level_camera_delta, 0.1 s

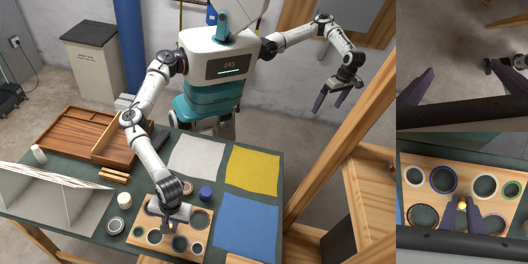R -36 868 355, 0 100 0, -97 0 24, 19. L 659 746 898, 0 100 0, -93 0 -37, 128. Base. Camera 898, 5 73 69, 100 -7 0

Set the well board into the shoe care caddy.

R501478501500500500481 B500500500
